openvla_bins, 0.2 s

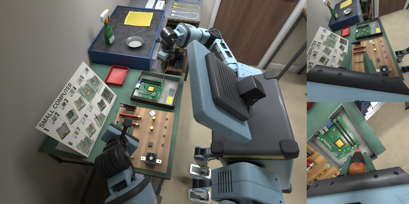R 71 -224 1076, -5 58 81, 62 -62 48, 33. L -106 91 655, 0 -31 95, 81 55 18, 35. Base. Camera 911, 0 -59 -81

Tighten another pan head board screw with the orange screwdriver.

127 128 128 126 180 200 0 128 128 128 128 128 128 80 128 128 128
